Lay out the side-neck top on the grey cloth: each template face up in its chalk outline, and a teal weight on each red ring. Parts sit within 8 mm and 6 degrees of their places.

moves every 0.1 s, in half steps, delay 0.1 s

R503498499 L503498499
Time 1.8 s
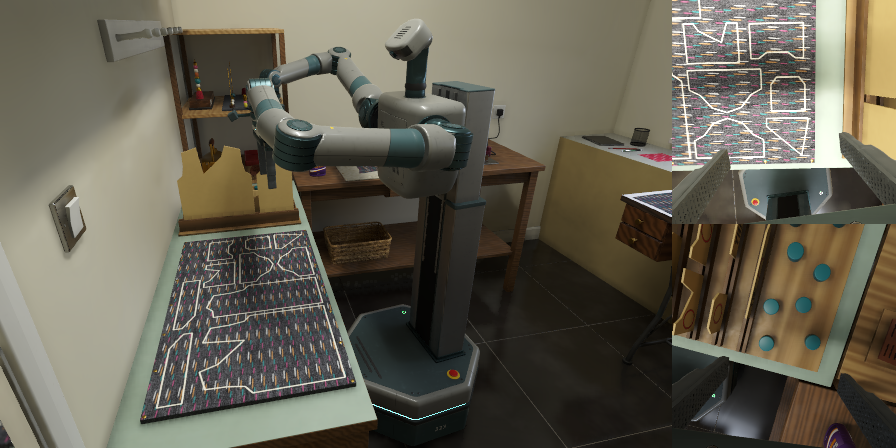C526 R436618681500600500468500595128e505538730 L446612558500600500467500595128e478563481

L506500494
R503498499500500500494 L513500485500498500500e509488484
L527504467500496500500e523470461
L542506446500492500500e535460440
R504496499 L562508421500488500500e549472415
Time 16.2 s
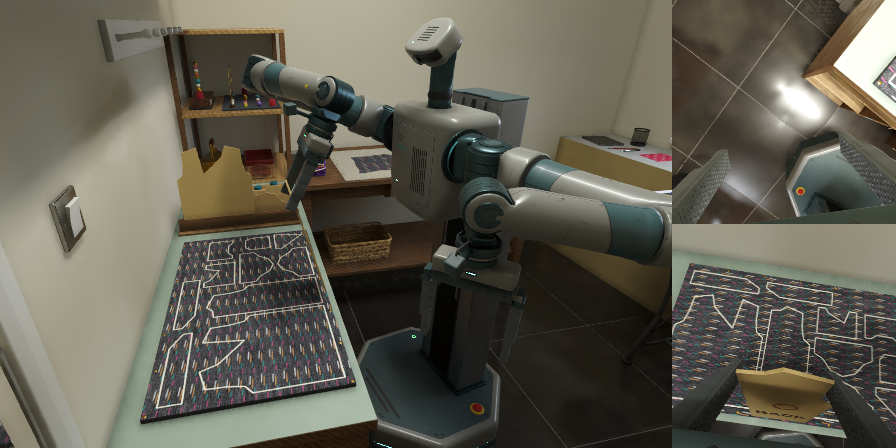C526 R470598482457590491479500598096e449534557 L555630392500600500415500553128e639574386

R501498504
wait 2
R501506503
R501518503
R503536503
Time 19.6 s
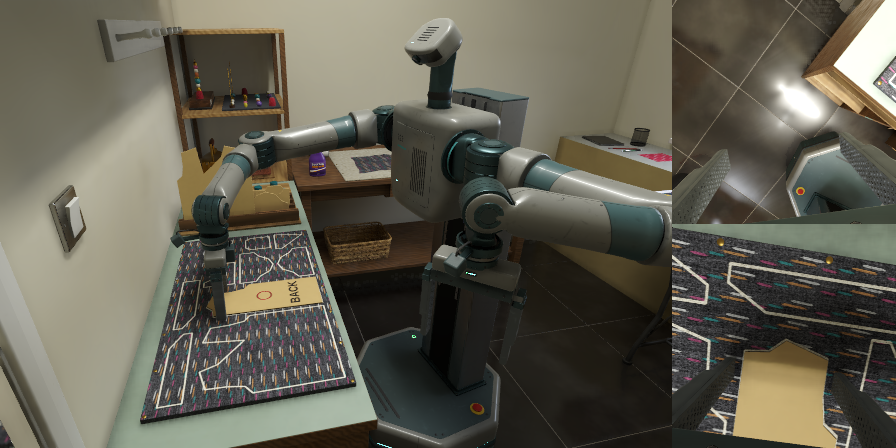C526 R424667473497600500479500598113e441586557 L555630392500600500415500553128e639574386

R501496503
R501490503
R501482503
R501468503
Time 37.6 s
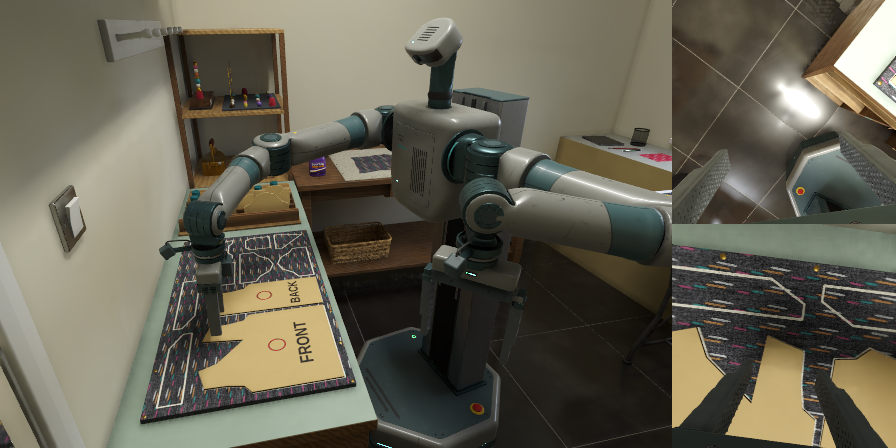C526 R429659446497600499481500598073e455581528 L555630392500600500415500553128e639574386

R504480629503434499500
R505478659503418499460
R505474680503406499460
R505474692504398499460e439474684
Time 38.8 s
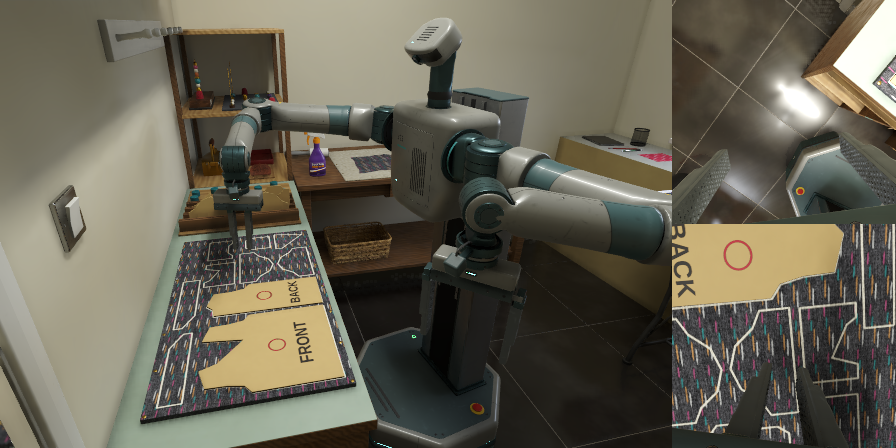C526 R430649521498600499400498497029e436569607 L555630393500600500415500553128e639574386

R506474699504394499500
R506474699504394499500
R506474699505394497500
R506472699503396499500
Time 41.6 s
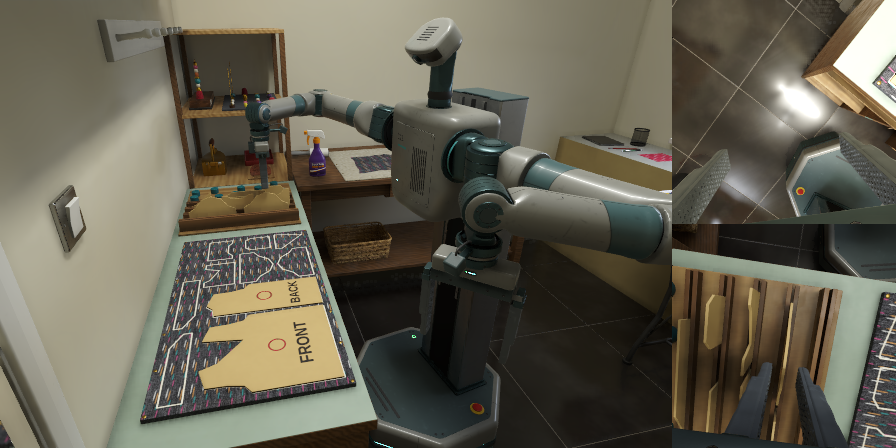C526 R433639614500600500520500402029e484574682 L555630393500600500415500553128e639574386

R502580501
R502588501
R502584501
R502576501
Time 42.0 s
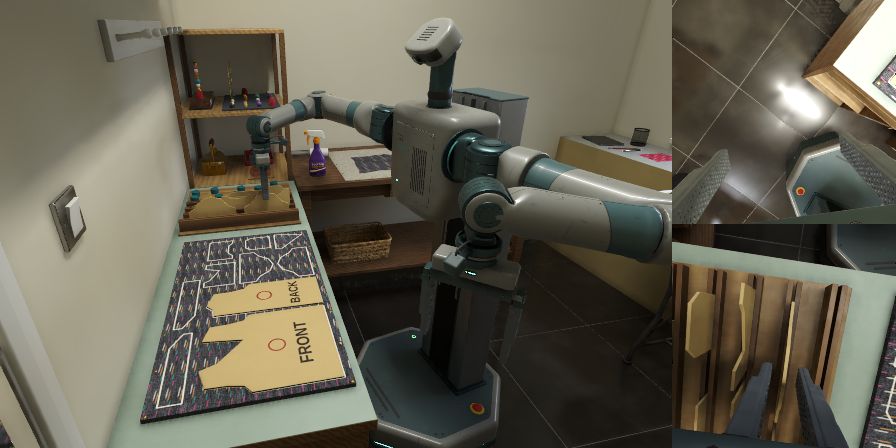C526 R433651614500600500520500402029e484576682 L555630393500600500415500553128e639574386

R502558501
R502540501
R502522501
hold
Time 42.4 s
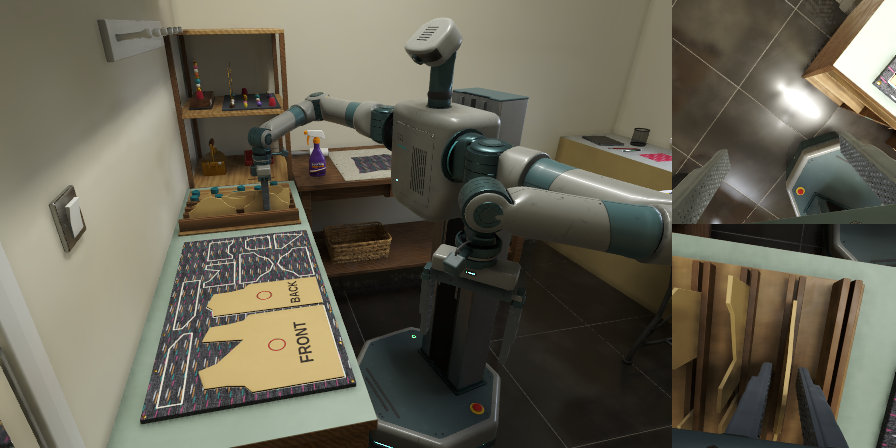C526 R433660614500600500520500402029e483577681 L555630393500600500415500553128e639574386

hold
hold
R502500501500500500471
hold
hold
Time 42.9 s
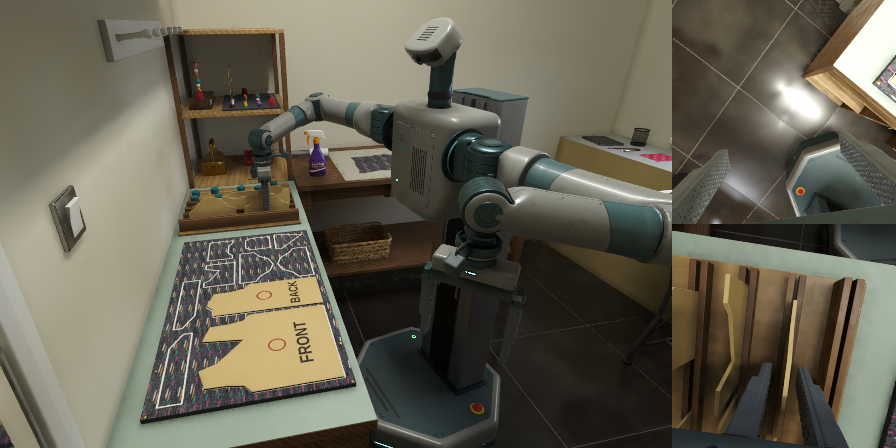C526 R433661614500600500520500402029e483578681 L555630393500600500415500553128e639574386

hold
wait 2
R502482501
R502464501
R503428499
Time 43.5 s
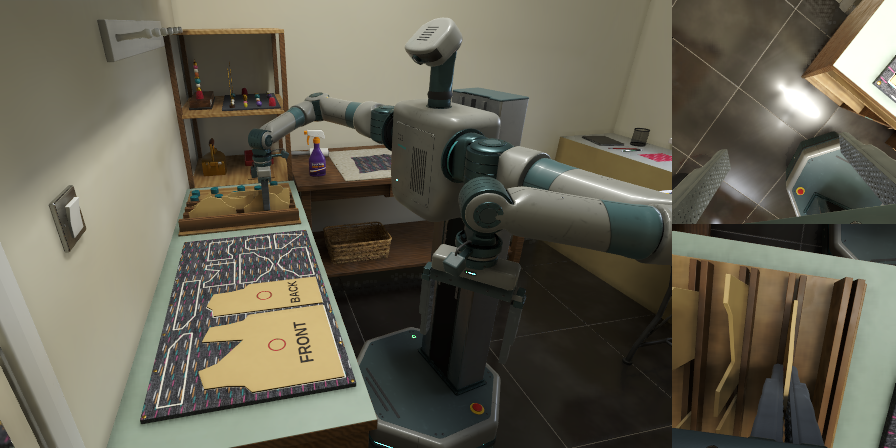C526 R433661614500600500521500402003e483578681 L555630393500600500415500553128e639574386

R504402495500504500500
R512390481500510500500
R522396463501520498500
R537420434503534499500e463474472
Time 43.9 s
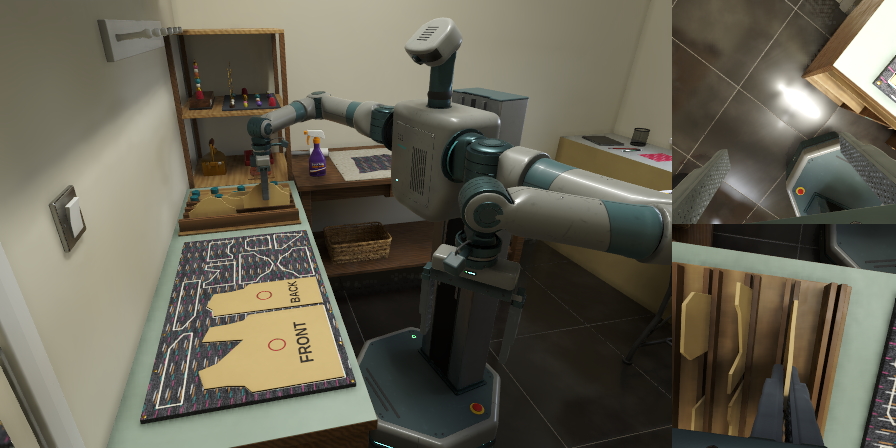C526 R433648614500600500519500402003e484576682 L555630393500600500415500553128e639574386

R549446408505548497500e440468456
R564478382508562496500
R577500360510574495500
R583518346513582491500
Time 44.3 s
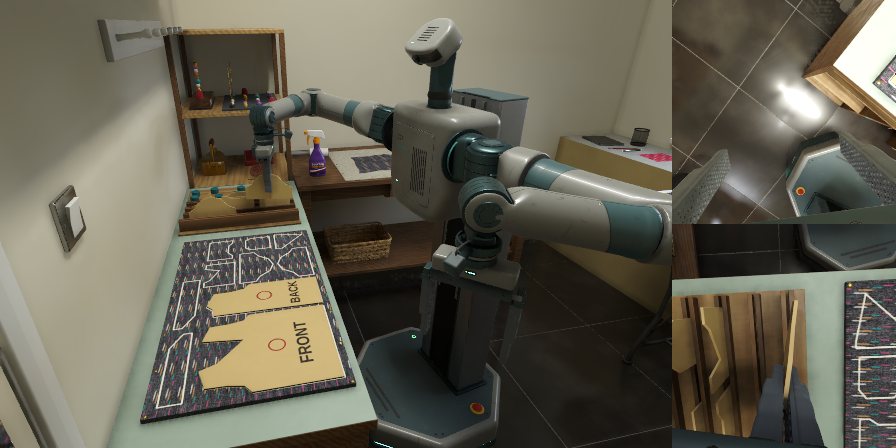C526 R439638601501600502497502400003e476572676 L555630393500600500415500553128e639575386

R586526338516586488500
R585530334522588482500e362478317
R586532332527588475500
R583534333531590468500
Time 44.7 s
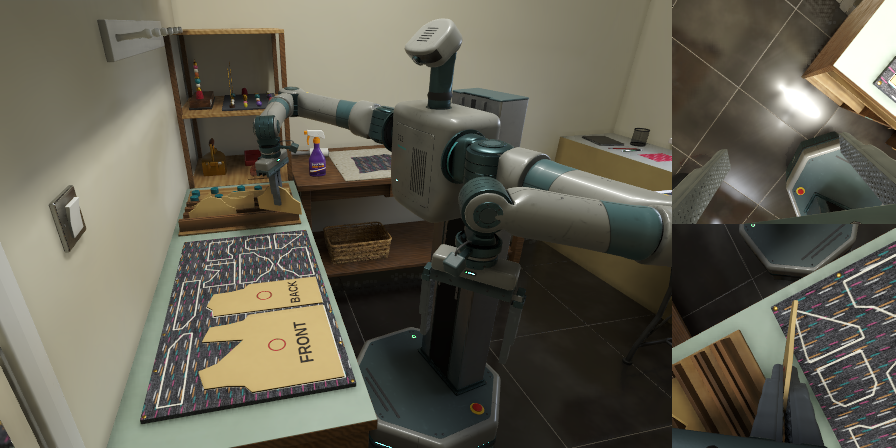C526 R452641577508599509455512412003e456568655 L555630393500600500415500553128e639575386

R581534334532588464500
R576534341533584460500e433534316
R571532350532580458500e452542337
R561530370529570461500e469546369 Le497502497
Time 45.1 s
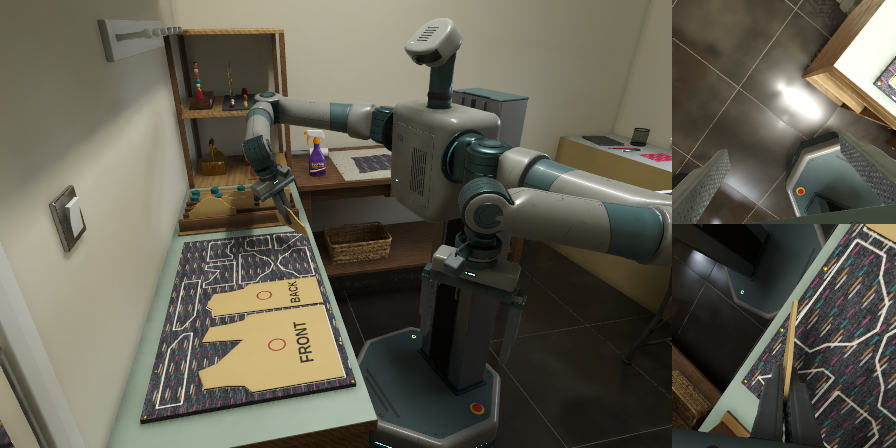C526 R464647551532593517425536445003e440569623 L555630392500600500415500553128e639574386

R550526394523558465500e481548400
R536520423515542473500
R524512449508528481500
R513506473504516489500
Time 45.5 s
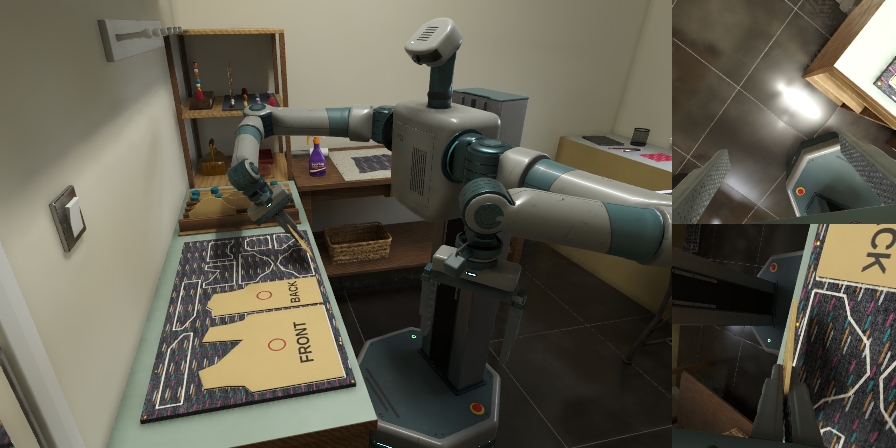C526 R472651532555582515421557477003e436576605 L555630392500600500415500553128e639575386

hold
R503500497501504498500
hold
hold
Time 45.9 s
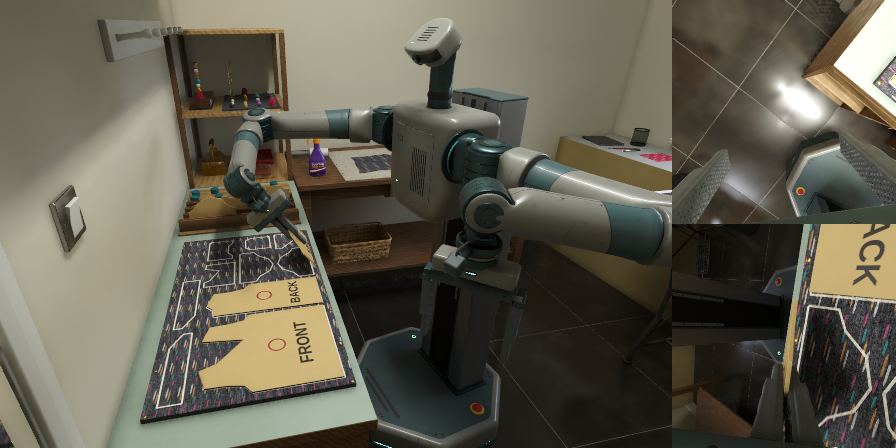C526 R474652529560579513423562484003e435578603 L555630392500600500415500553128e639575386

hold
hold
hold
R501498504
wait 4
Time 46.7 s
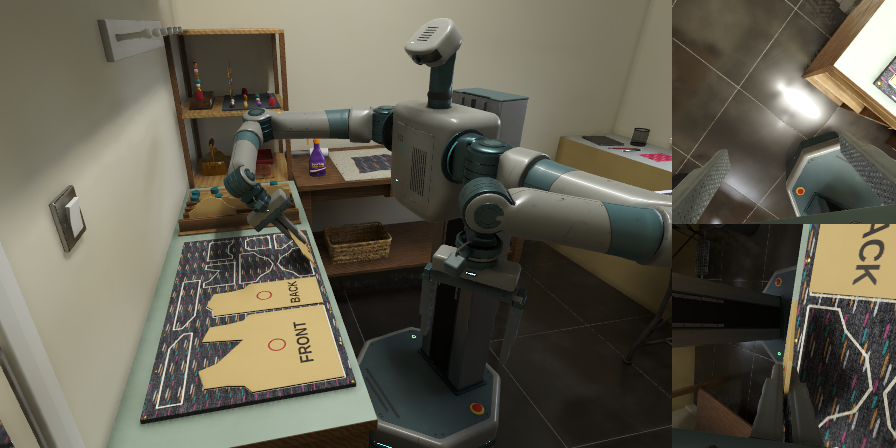C526 R474652529560579512423561484003e435578603 L555630392500600500415500553128e639575386

R499506502
R499516502
R501532503
R501544504
R501544504
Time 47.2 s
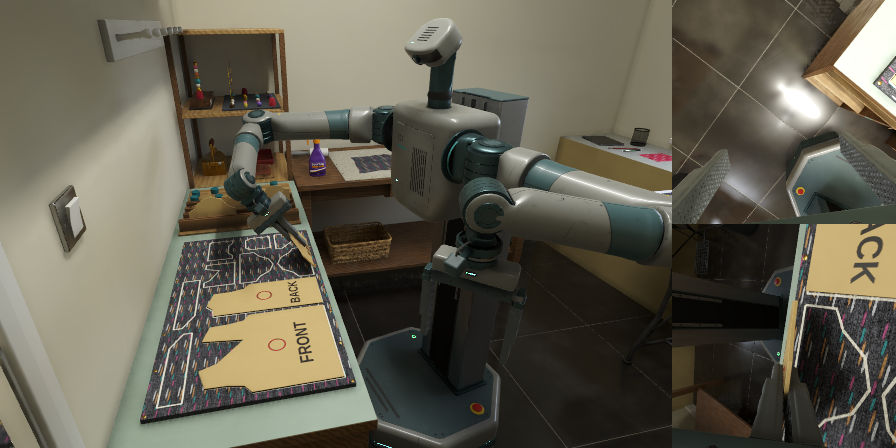C526 R474655529560579513423562484003e435580603 L555630392500600500415500553128e639575386

R501536503
R501522503
R501510503500500500526
hold
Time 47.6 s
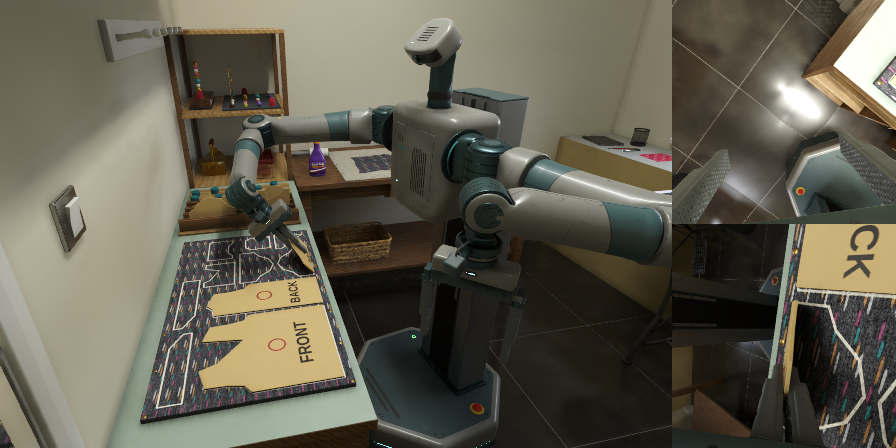C526 R474661529560579512423562484003e435584602 L555630392500600500415500553128e639575386

hold
hold
R499498502
R492500500
R482500498e499492491
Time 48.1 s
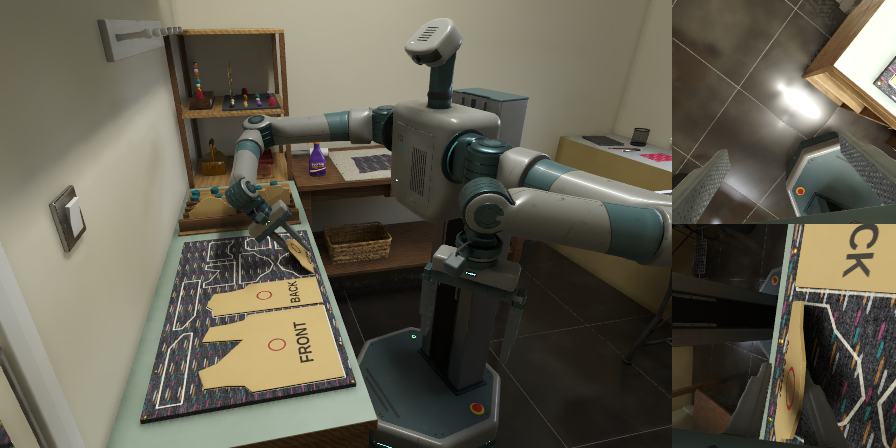C526 R474661529561579513423562484030e435584602 L555630392500600500415500553128e639575386

R464500495e498496485
R449500490e498494485
R436500489
R433502488
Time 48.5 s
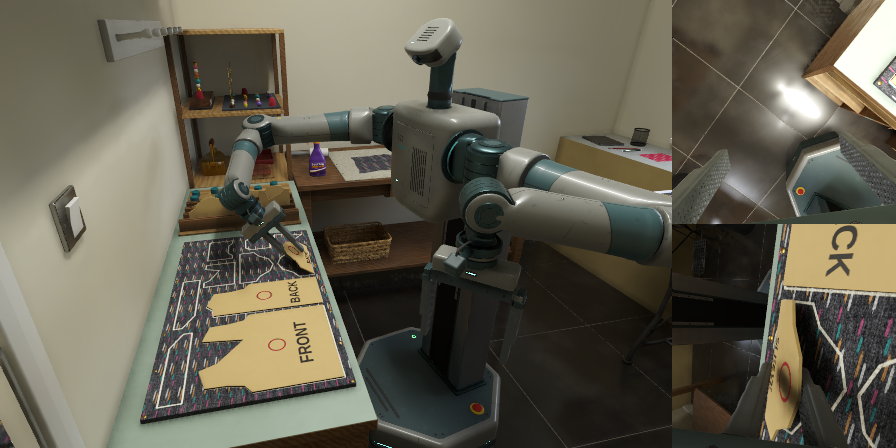C526 R468661528561579513423562484030e435583601 L555630392500600500415500553128e639575386

R433500488
R435494488
R440482490
R448472492
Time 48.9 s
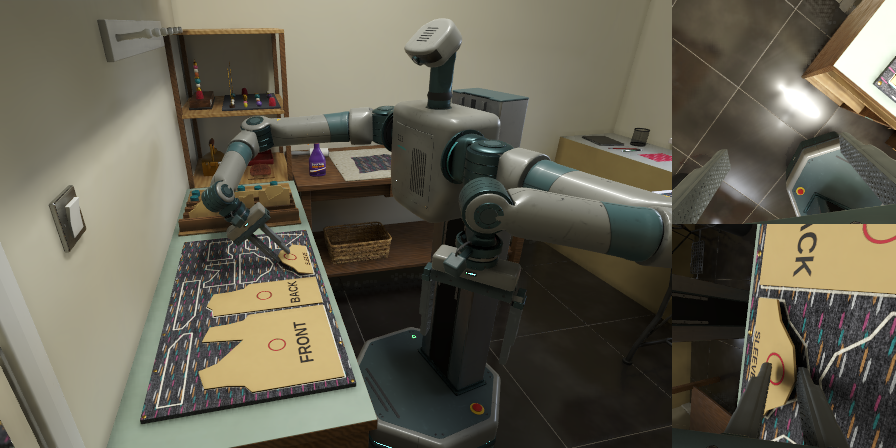C526 R457661525561578513423562484030e435584597 L555630392500600500415500553128e639575386

R460468494
R472470496
hold
R494488500
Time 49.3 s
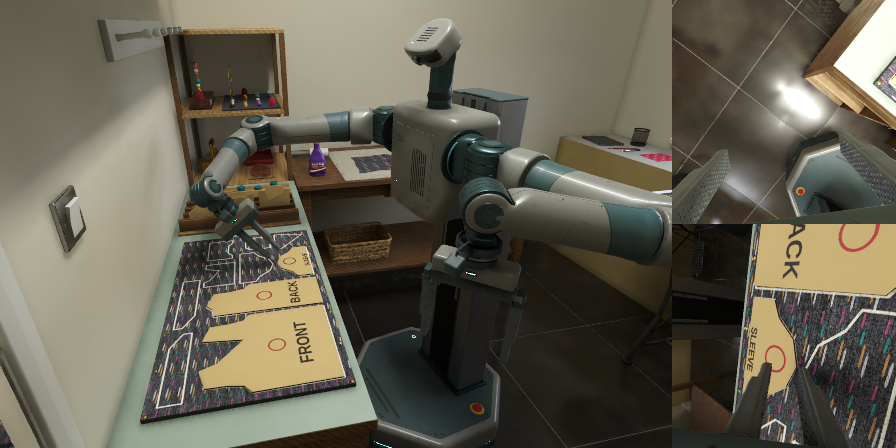C526 R451657524561579513423562484029e435582595 L555630392500600500415500553128e639575386

hold
hold
hold
R498498512497496503500e500490506
R494496527492492506500
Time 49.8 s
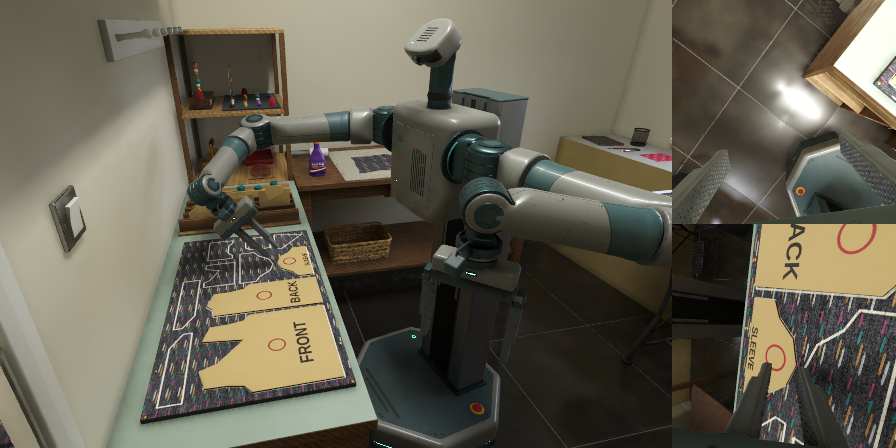C526 R451656524561579513423562484029e435582594 L555630392500600500415500553128e639575386

R487492555483482514500
R480490584475472520500
R470484616468458528500e518470638
R464480644462446536500e533462665
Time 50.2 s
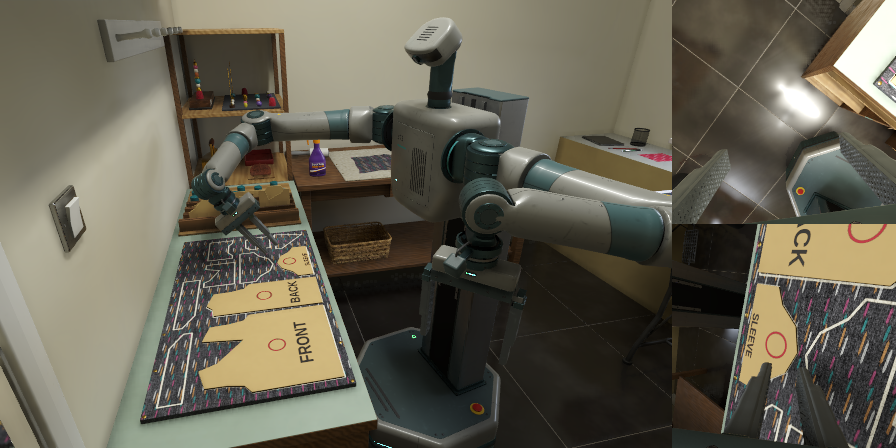C526 R449655530555583512421556474029e435579602 L555630392500600500415500553128e639574386

R457476665460436540500e550462685
R456474675462428543500e567470695
R456474681466424542500e586478696
R456472681471422539500
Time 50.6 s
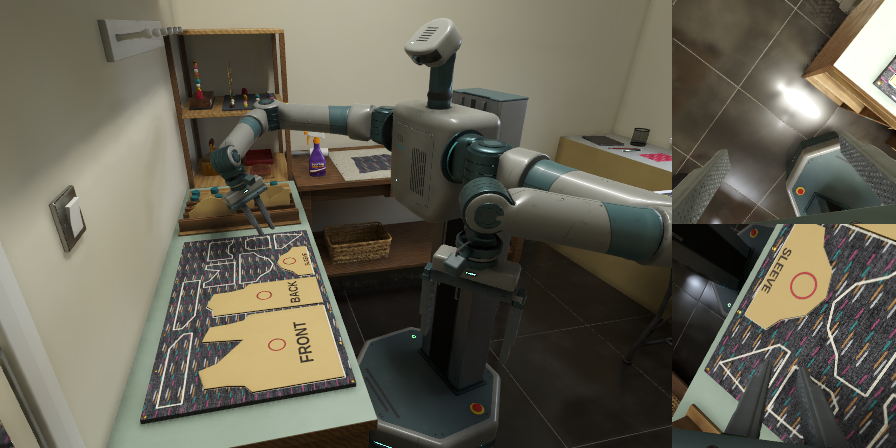C526 R443652554534594507426531441029e442574630 L555630393500600500415500553128e639575386

R458472682477422535500
R458470682482422530500
R462470683488420526500
R464470684492420520500
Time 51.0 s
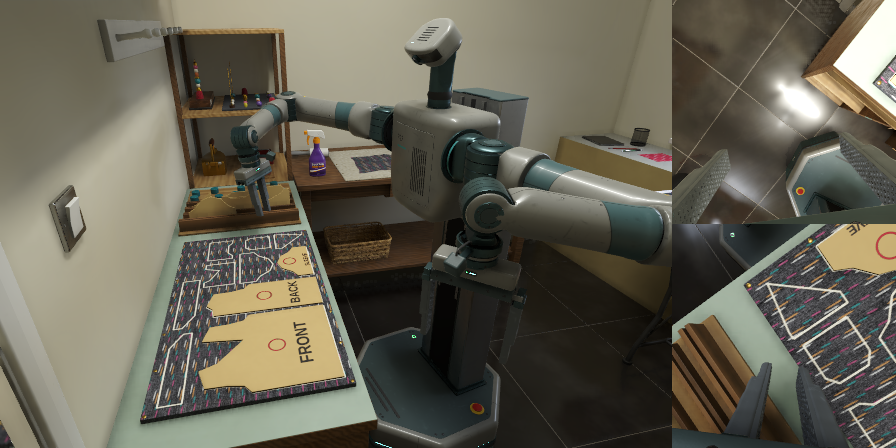C526 R436648581512599502453508412029e459572659 L555630393500600500415500553128e639575386

R465470680493422515500
R468472670496426511500
R473474649498436508500
R481480624501446504500
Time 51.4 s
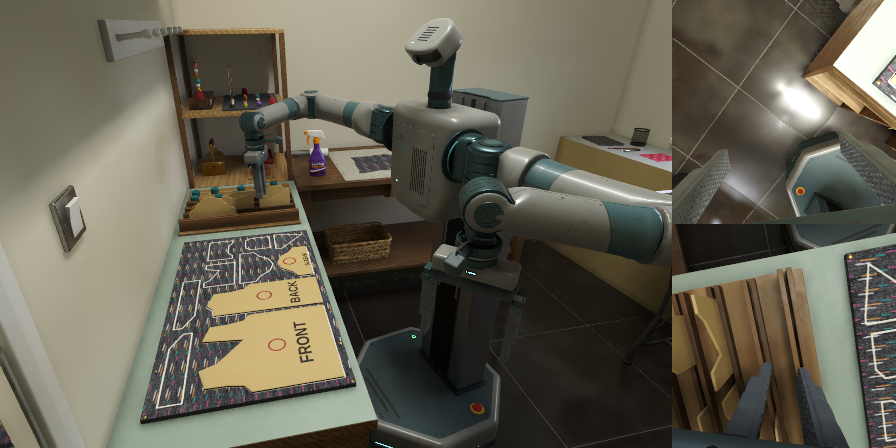C526 R430644609502600500492500400029e479575678 L555630393500600500415500553128e639575386

R487484590501460503500
R491490562501472503500
hold
R498496518
